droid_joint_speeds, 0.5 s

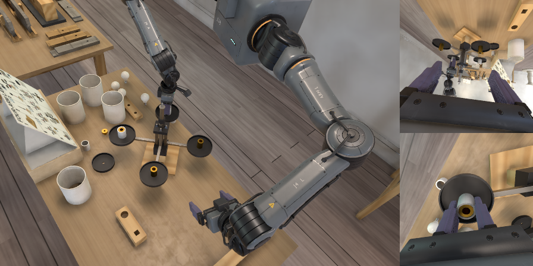R joints 83 9 -129 113 -55 -21 -145, 277 -59 177, 0 0 -100, 42 91 0, 34. L joints 102 93 -125 84 -71 54 -6, 312 499 349, 7 -78 -62, 100 9 0, 94. Torso joints 561. Base. Camera 557 813 1145, -30 -56 -77, -93 34 12

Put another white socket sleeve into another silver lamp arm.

[0.06, 0.02, 0.04, 0.07, -0.06, 0.04, 0.07, 0.43, 0.00, 0.00, 0.00, 0.00, 0.00, 0.00, 0.00, 0.00, 0.000, 0.000, 0.000, 0.000]
